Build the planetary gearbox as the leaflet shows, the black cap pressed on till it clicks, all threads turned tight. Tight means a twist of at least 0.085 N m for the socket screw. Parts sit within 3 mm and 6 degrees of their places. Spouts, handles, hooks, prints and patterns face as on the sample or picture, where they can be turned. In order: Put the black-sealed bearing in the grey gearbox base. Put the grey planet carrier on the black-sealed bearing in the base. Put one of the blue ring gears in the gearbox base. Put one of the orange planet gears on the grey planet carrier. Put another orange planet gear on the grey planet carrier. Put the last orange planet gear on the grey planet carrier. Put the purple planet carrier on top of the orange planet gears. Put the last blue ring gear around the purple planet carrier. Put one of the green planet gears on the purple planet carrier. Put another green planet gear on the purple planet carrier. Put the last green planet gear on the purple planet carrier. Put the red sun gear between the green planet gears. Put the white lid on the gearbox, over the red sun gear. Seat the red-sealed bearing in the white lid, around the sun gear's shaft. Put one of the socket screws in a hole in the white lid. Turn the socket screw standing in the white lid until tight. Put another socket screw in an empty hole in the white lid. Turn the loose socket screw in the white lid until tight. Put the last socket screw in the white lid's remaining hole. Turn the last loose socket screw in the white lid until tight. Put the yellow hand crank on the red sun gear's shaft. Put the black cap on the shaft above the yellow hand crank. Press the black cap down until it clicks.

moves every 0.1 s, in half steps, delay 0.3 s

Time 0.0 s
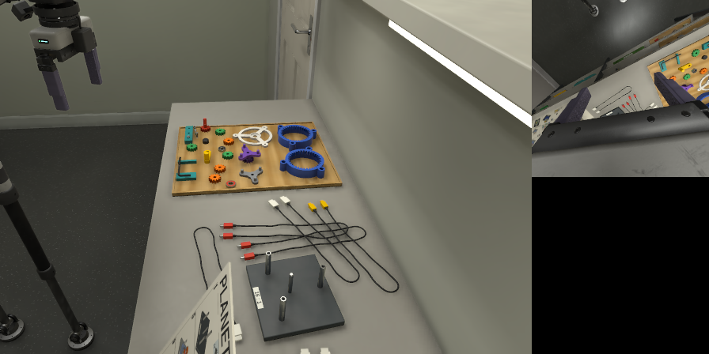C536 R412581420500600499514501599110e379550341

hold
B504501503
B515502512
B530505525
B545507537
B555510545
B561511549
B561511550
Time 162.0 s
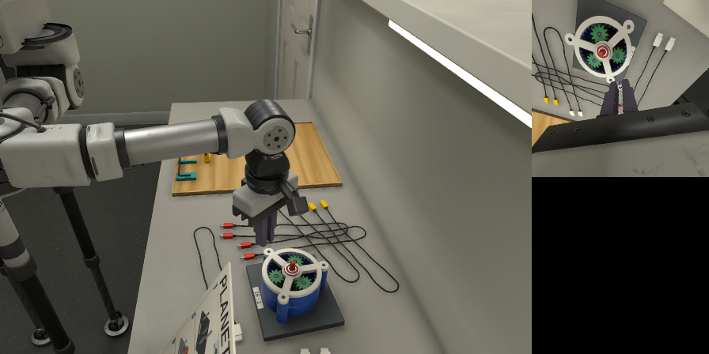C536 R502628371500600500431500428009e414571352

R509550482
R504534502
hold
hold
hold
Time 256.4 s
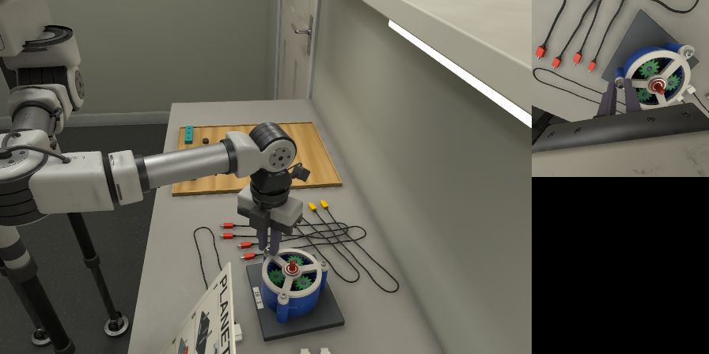C536 R503642380501600499591499458015e417582352

R500500500499384502500
R500500500497384501500e498508499
R500500500497384501500
R500500500499382502500
R500500500499382502500
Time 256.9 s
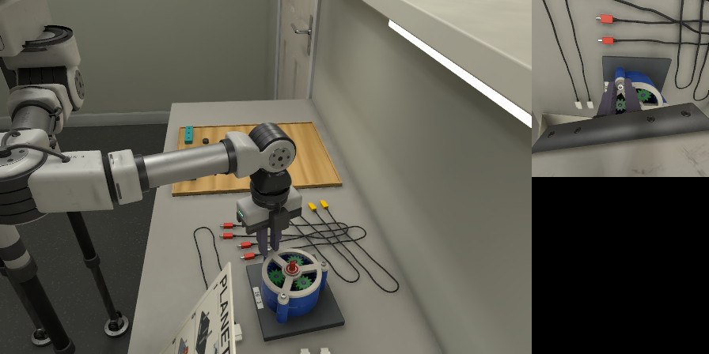C536 R503642381501600499582500557015e417581352

R500500500499390502500
R500500500500428500500
hold
hold
hold
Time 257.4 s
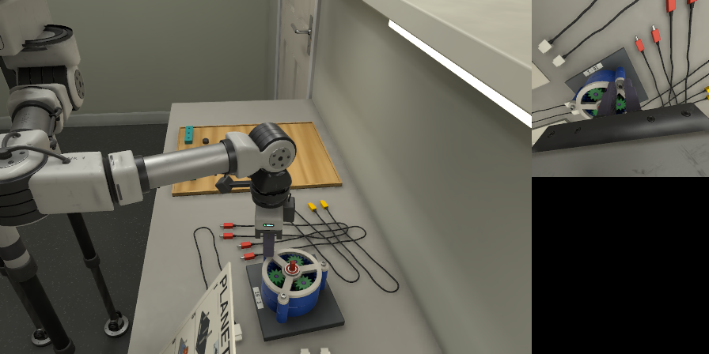C536 R503642381501600499494501600015e417582352

R500500500500546500485
R500500500500592500500
R500500500500616500500e500502500
R500500500501618498500
R500500500501618498500
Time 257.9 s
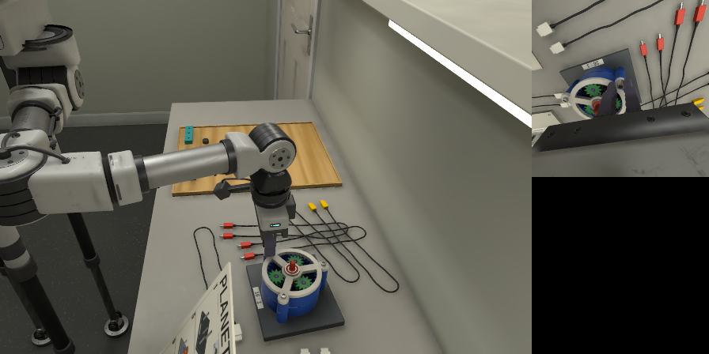C536 R503642380501600500492501600015e417582352

R500502500501616498500
R500502500503616499500
R500502500503618499500e498508499
R500502500503618499500
R500502500501618498500
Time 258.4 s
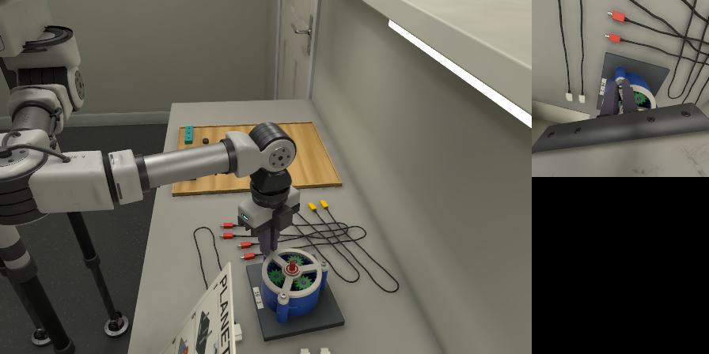C536 R503642380501600499581500558008e417582352

R500502500501618498500
R500502500501618498500
R500502500503616499500
R500502500503616499500
R500502500501618498500
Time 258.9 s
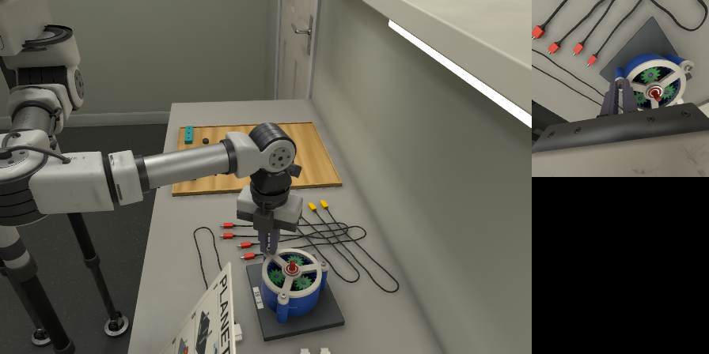C536 R503642380501600499591499459008e417582352

R500502500500618500500e500502500
R500502500502618501500
R500502500503616499500
R500502500501616498500
R500502500501618498500e498506499
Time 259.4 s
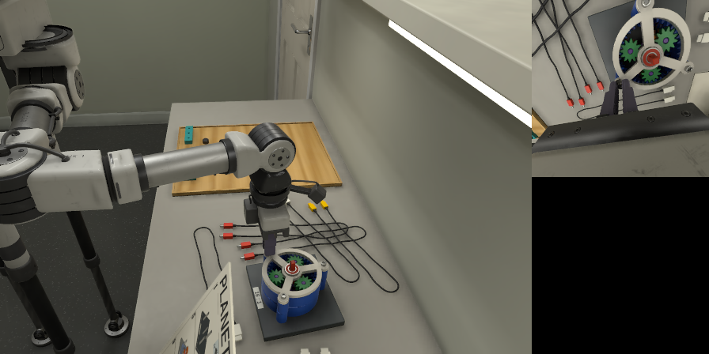C536 R503642380501600499511499401008e417581352

R500502500502618501500
R500502500503618499500
R500502500501618498500
R500502500501616498500
R500502500503616499500
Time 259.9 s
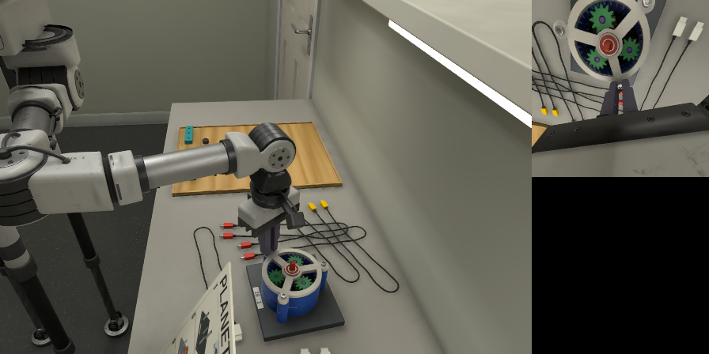C536 R503642380501600499420500440008e417582352

R500502500503612499500
R500502500502588501500
R500502500500558500500
R500502500500542500500e498510499
R500502500500538500500
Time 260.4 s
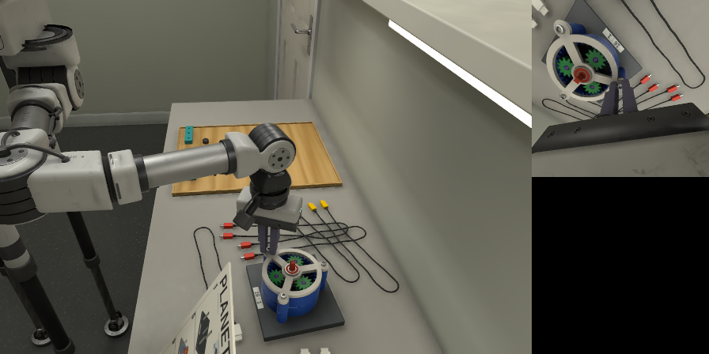C536 R503642380501600499407502538008e417581352

R500502500500538500500
R500502500500528500510
R500502500500478500507
R500502500500422500500
R500502500500388500500
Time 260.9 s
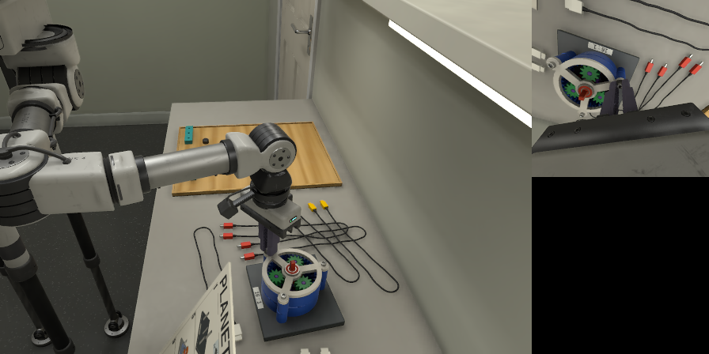C536 R503642380501600499432502573008e417582352

R500500500499380502500
R500498500497382501500
R500498500497384501500
R500498500500384500500
R500500500499382502500e500504500
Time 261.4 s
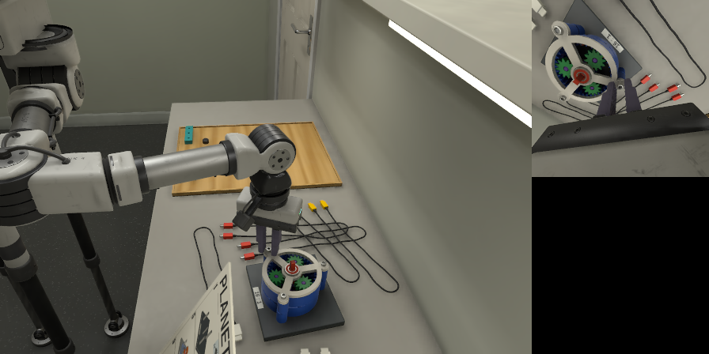C536 R503642380501600499402501520015e417582352

R500500500499382502500
R500500500497382501500
R500498500500382500500
R500500500500382500500
R500500500500384500500
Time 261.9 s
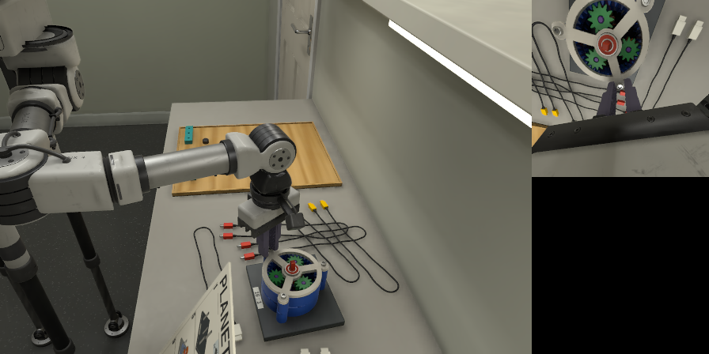C536 R503642380501600499433500426015e417582352

R500500500497384501500e498508499
R500500500497382501500
R502500501499382502500
R500500500499382502500
R500500500499384502500
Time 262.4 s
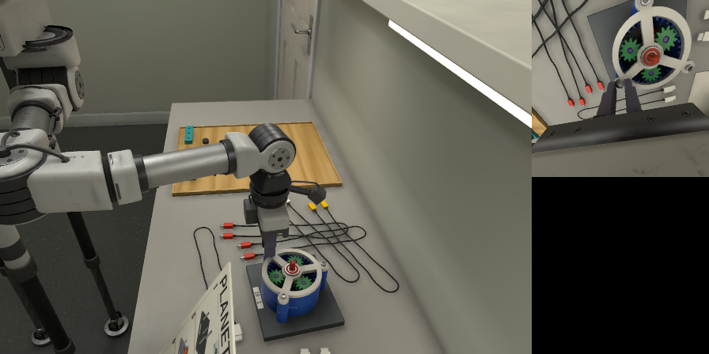C536 R503642380501600499530499405015e417582352

R500500500500384500500
R500500500500382500500
R500500500498382499500
R500500500497382501500
R500500500497384501500e500504500
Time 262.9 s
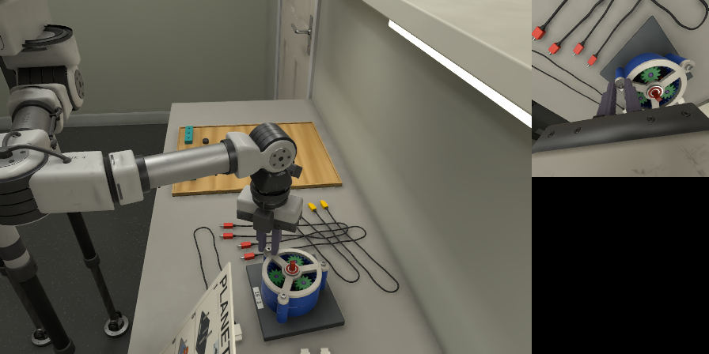C536 R503642381501600499597499478015e417582352

R500500500499384502500
R500500500499382502500
R500498500499382502500
R500500500497382501500
R500500500497390501500
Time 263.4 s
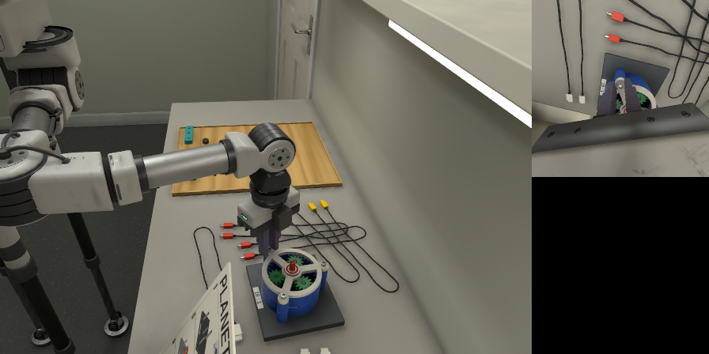C536 R503642381501600499569500573015e417582352

R500500500500430500500
R500500500500472500500
hold
hold
R500500500502546501485
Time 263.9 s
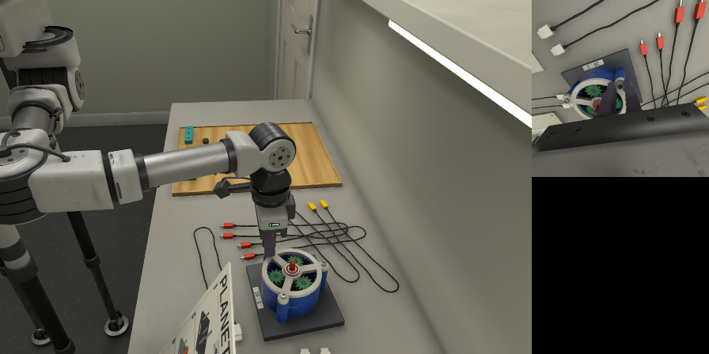C536 R503642381501600499483501599015e417582352

R500500500503592499500
R500500500501616498500e498506499
R500500500500618500500
R500500500502618501500
R500500500503618499500
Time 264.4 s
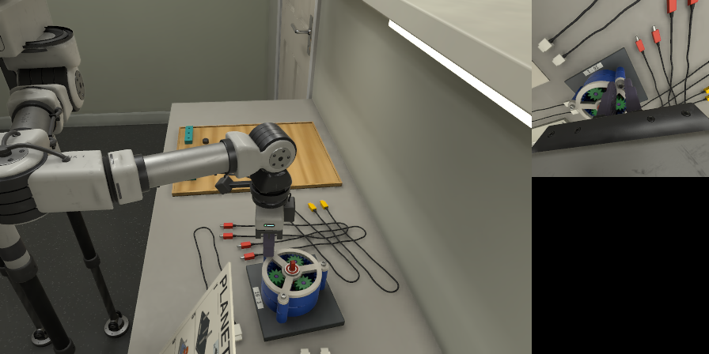C536 R503642380501600499512500599015e417581352

R500500500501616498500
R500500500501616498500
R500502500501618498500e498508499
R500502500501618498500
R500502500501618498500
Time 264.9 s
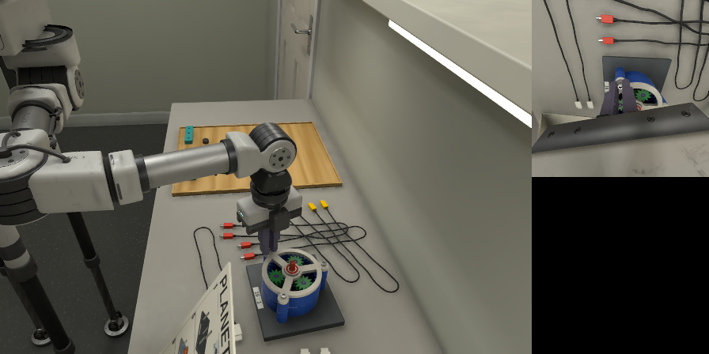C536 R503642381501600499592500540009e417582352

R500502500503618499500
R500502500503618499500
R500502500501616498500
R500502500500616500500
R500502500503618499500
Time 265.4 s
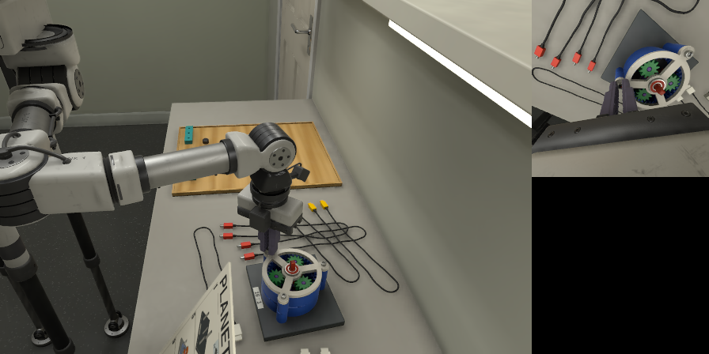C536 R503642381501600499581499441009e417582352

R500502500503618499500
R500502500501618498500e500504500
R500502500500616500500
R500502500503616499500
R500502500503618499500
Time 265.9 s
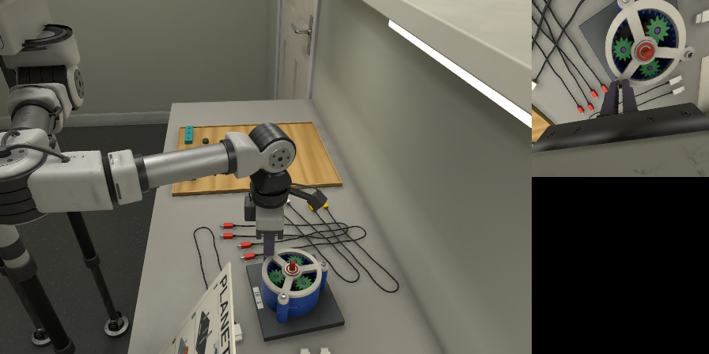C536 R503642380501600499490500401009e417581352

R500502500503618499500
R500502500500618500500e498506499
R500502500500616500500
R500502500503616499500
R500502500503618499500
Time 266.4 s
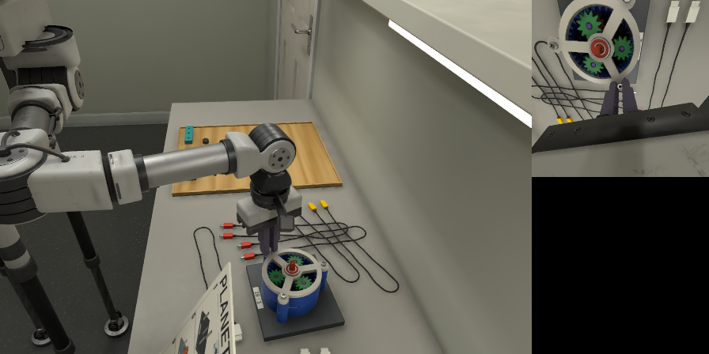C536 R503642380501600499409501458009e417581352

R500502500503618499500
R500502500500602500510
R500502500500526500507
R500502500500440500500
R500502500500392500500
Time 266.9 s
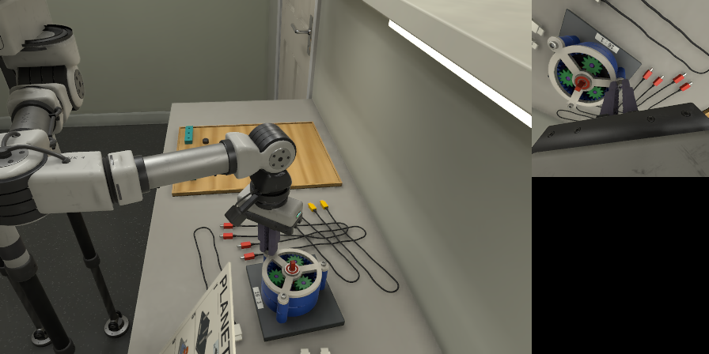C536 R503642380501600499418501557009e417582352

R500500500499382502500e500504500
R500498500497382501500
R500498500497382501500
R500500500498382499500
R500500500500382500500
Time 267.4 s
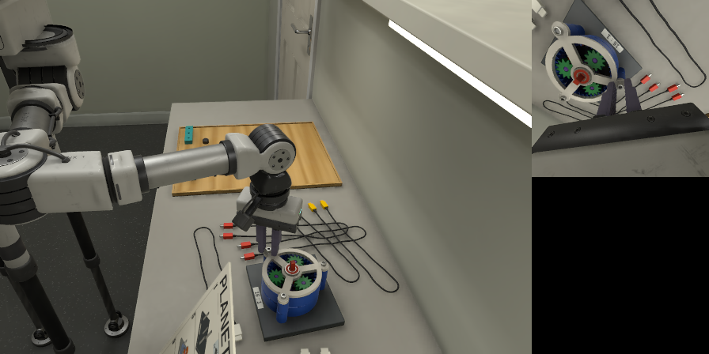C536 R503642380501600499402501520016e417582352

R500500500499382502500
R500500500497382501500
R500500500497384501500e498508499
R500500500499384502500
R500500500499382502500
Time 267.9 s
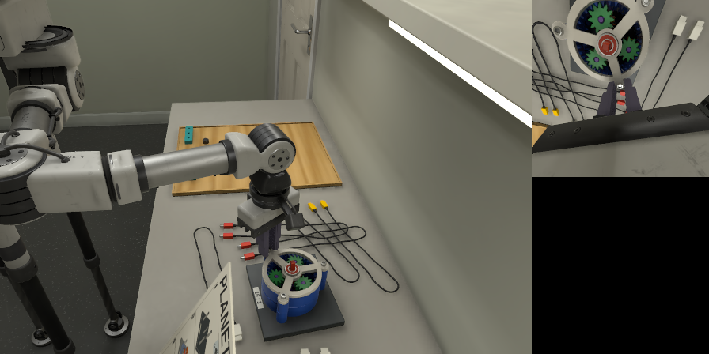C536 R503642380501600499433500426016e417581352

R500500500499382502500
R500500500500382500500
R500500500500384500500
R500500500498384499500
R500498500497382501500
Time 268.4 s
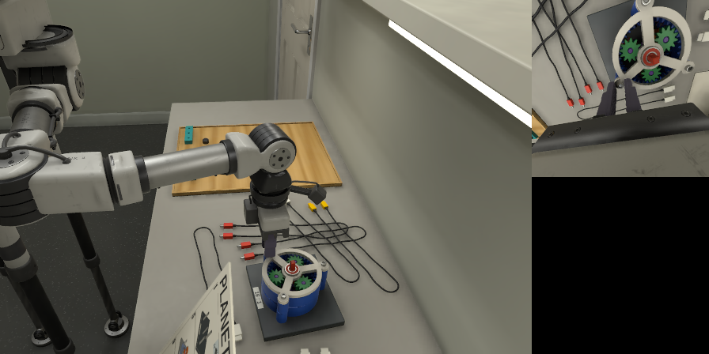C536 R503642380501600499530499405016e417582352

R500500500499382502500e500502500
R500500500499382502500
R500500500499384502500
R500498500497384501500
R500500500497382501500
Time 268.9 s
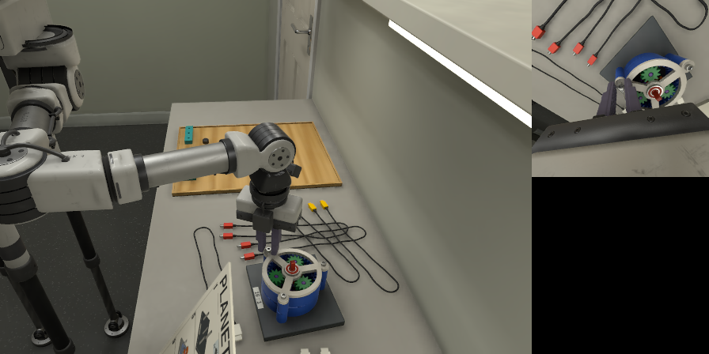C536 R503642380501600499598499478016e417582352

R500500500500382500500e498510499
R500500500499382502500
R500500500499384502500
R500500500497382501500
R500500500499390502500
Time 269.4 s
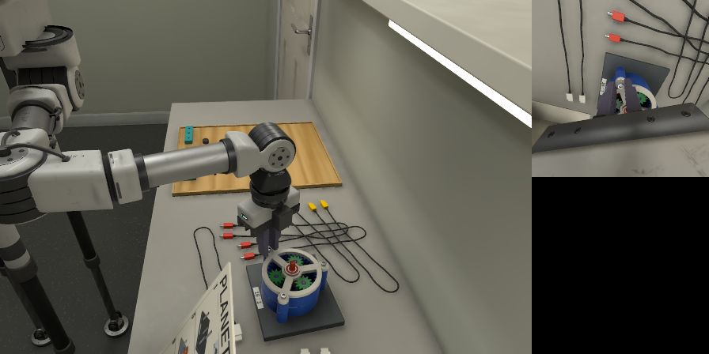C536 R503642380501600499568500573016e417582352

R500500500500428500500
R502500501500472500500
R500500500
hold
R500500500500508500485
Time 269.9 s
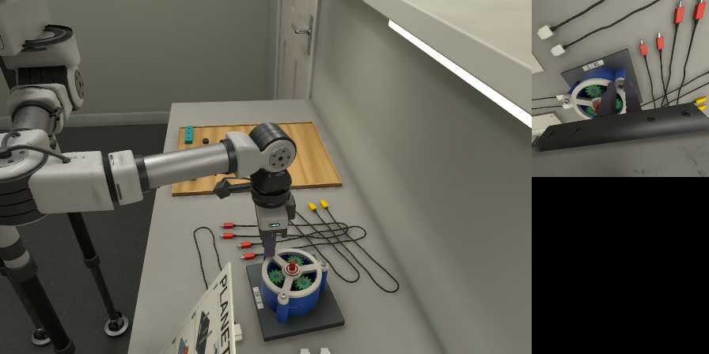C536 R503642380501600499483501599016e417582352

R500500500500546500500
R500500500501588498500
R500500500501612498500e500504500
R500500500503616499500
R500502500503618499500
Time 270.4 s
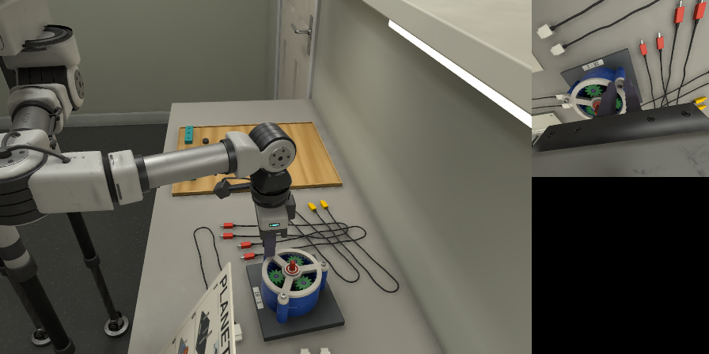C536 R503642380501600499493501600016e417582352

R500502500503618499500
R500502500501618498500
R500502500501618498500
R500502500503618499500e498508499
R500502500503616499500
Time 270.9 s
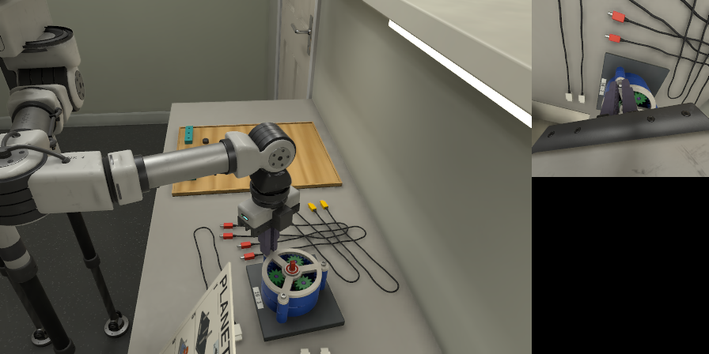C536 R503642381501600499581499558008e417582352

R500502500503616499500
R500502500500618500500
R500502500500618500500
R500502500501618498500
R500502500501618498500
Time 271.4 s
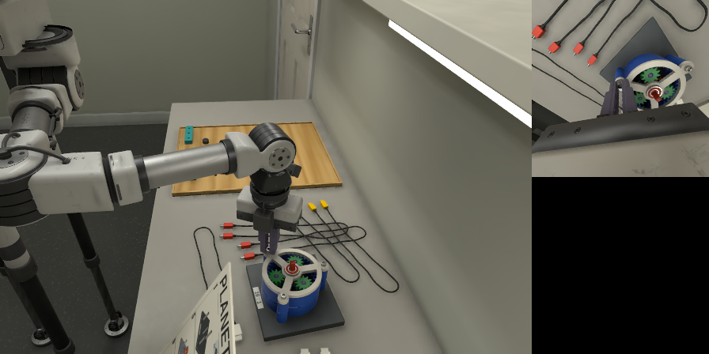C536 R503642381501600499591499459008e417582352

R500502500503616499500e498510499
R500502500503616499500
R500502500501618498500
R500502500501618498500
R500502500503618499500
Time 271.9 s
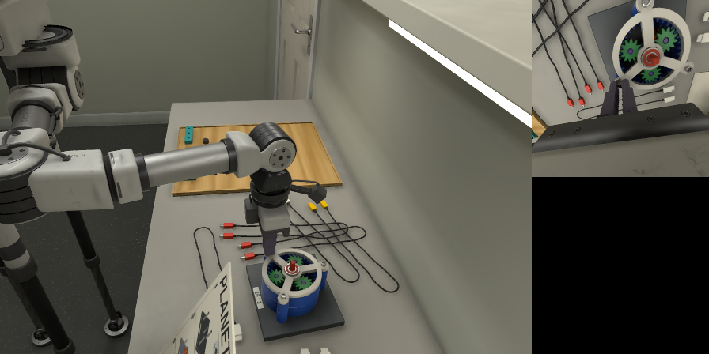C536 R503642380501600499511499401008e417582352

R500502500503616499500
R500502500503616499500
R500502500500618500500
R500502500500618500500e500502500
R500502500501618498500
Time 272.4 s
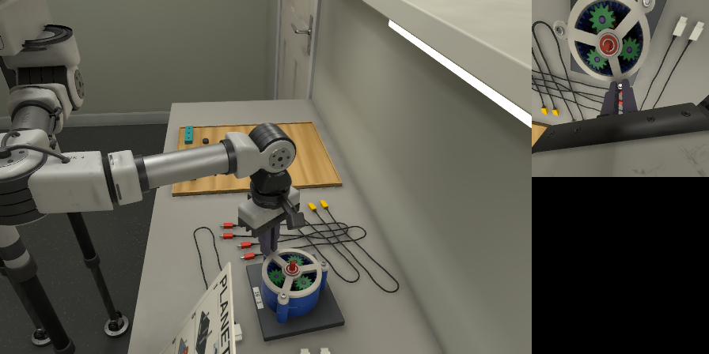C536 R503642380501600499420501440008e417582352

R500502500503618499500
R500502500503618499500
R500502500501602498510
R500502500500524500507e498508499
R500502500500440500500
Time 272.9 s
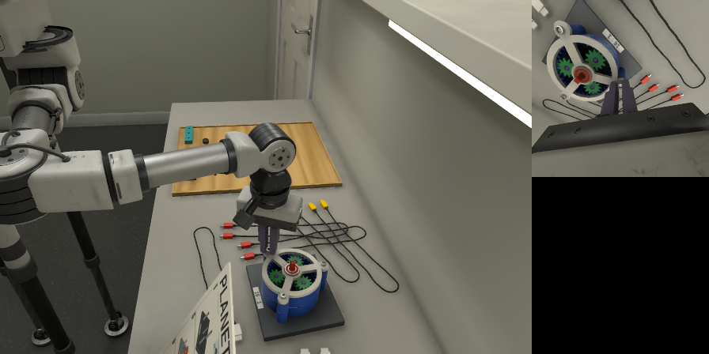C536 R503642380501600499408501539008e417581352

R500502500499392502500
R500502500499382502500
R502500501497380501500
R500498500498382499500
R500498500500382500500
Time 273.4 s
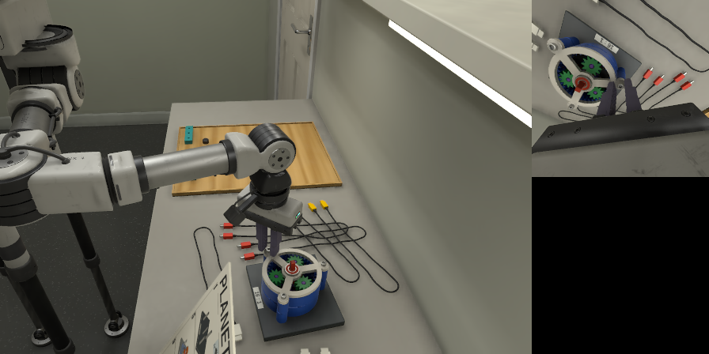C536 R503642380501600499409501541018e417582352

R500498500499384502500
R500500500497382501500e500504500
R500500500497382501500
R500500500499382502500
R500500500499384502500
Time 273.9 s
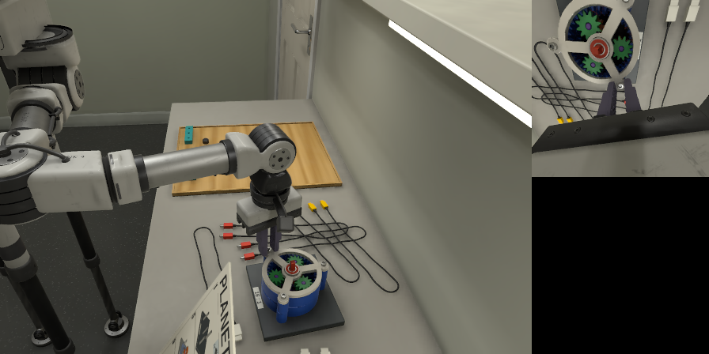C536 R503642380501600499419500441015e417581352

R500500500500384500500
R500500500500382500500
R500500500500382500500
R500500500497382501500
R500500500497384501500e498506499
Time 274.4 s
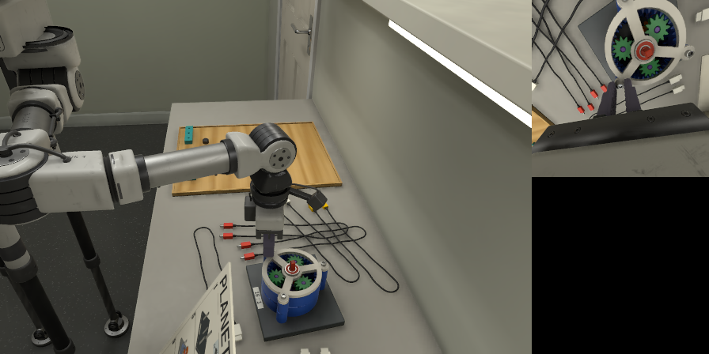C536 R503642381501600499510499400015e417582352

R500500500499384502500
R500500500499382502500
R500500500499382502500
R500500500500382500500
R500500500500384500500
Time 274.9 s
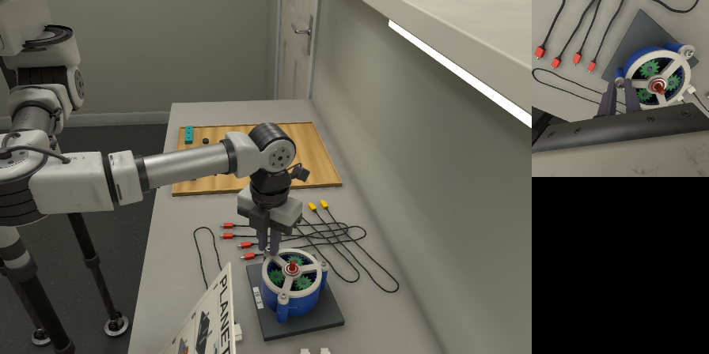C536 R503642381501600499591499458015e417582352

R500500500497384501500
R500500500497382501500e500502500
R500500500499382502500
R500500500499382502500
R500498500497382501500
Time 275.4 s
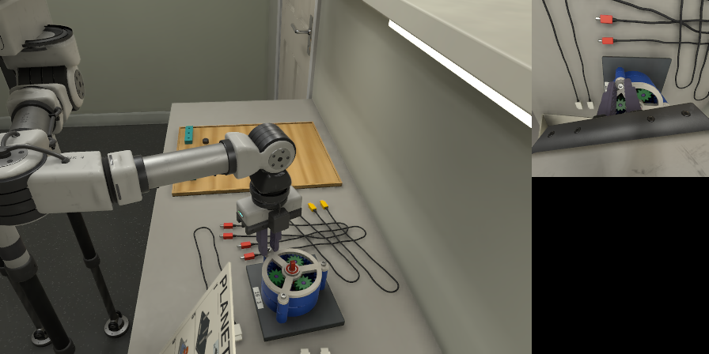C536 R503642380501600499582500557015e417582352

R500500500498390499500
R500500500500430500500
R500500500500472500500
hold
hold
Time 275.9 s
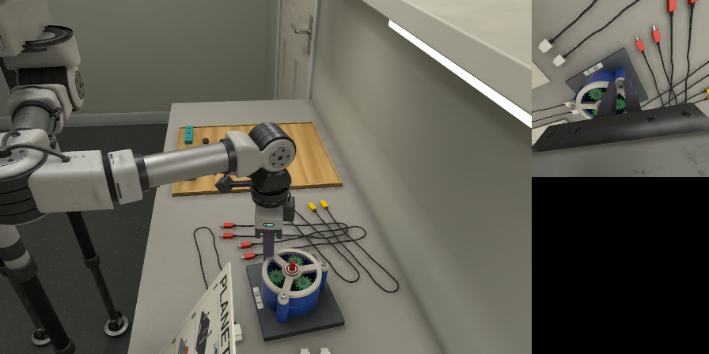C536 R503642380501600499494501600015e417582352

R500500500502546501485
R500500500502592501500
R500500500500616500500
R500500500501618498500e498506499
R500500500501618498500
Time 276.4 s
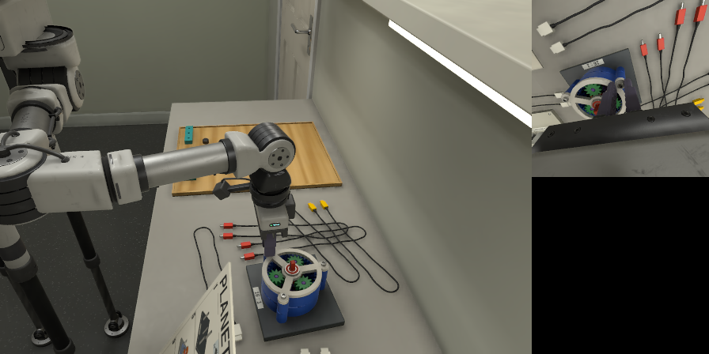C536 R503642381501600499492501600015e417582352

R500502500503618499500
R500502500503616499500
R500500500501616498500e500502500
R500500500500618500500
R500500500501618498500
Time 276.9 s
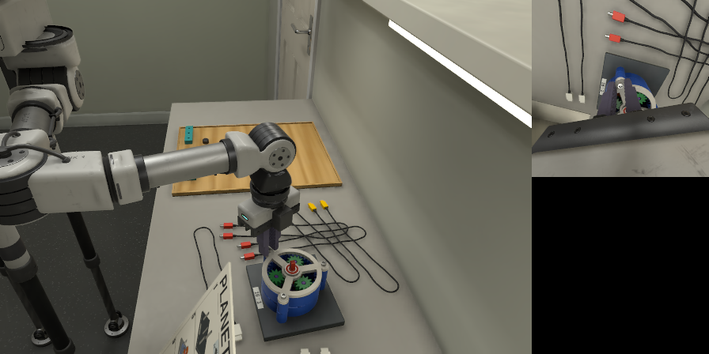C536 R503642381501600499582500558015e417582352

R500500500501618498500
R500500500501618498500e498506499
R500500500503618499500
R500500500503616499500
R498500499501616498500
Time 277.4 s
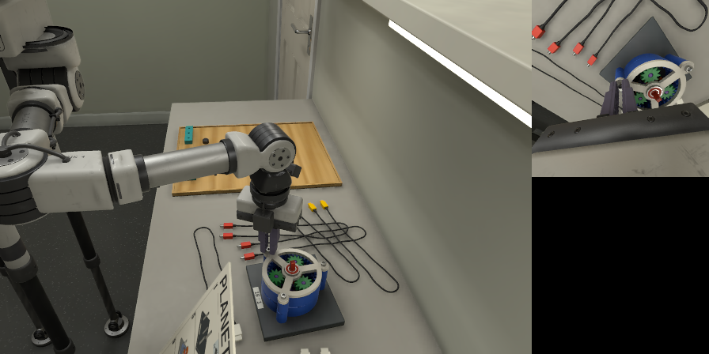C536 R503642381501600499591498459008e417581352

R498500499501618498500
R498500499503618499500
R500500500502618501500
R500500500502616501500
R500500500500616500500e500502500
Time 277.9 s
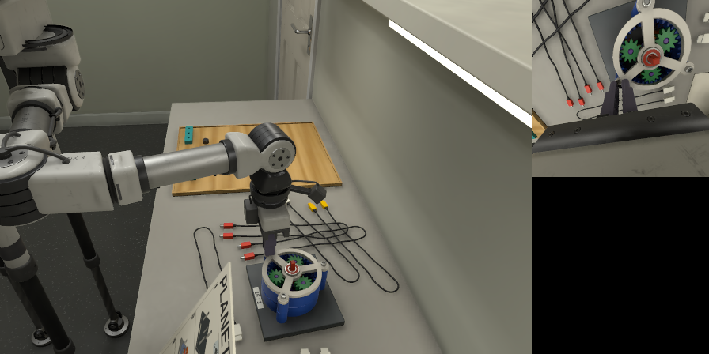C536 R503642380502600499511499401008e417582352

R500500500501618498500
R499500502501618498500
R499500502503618499500
R499500502503616499500
R500500500503616499500e498506499
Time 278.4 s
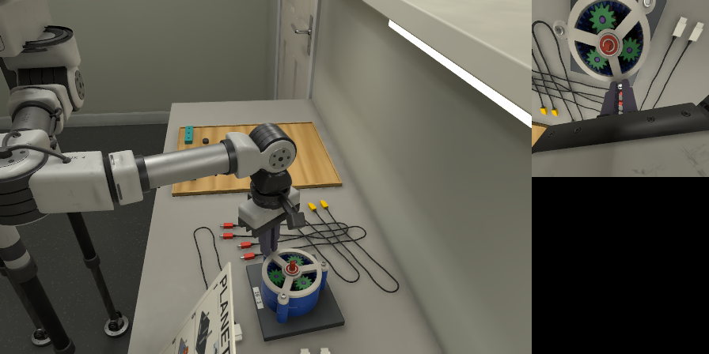C536 R503642380501600499420500440008e417582352

R500500500503618499500
R500500500503618499500
R500500500501602498510
R500500500500526500507
R500500500499444502500
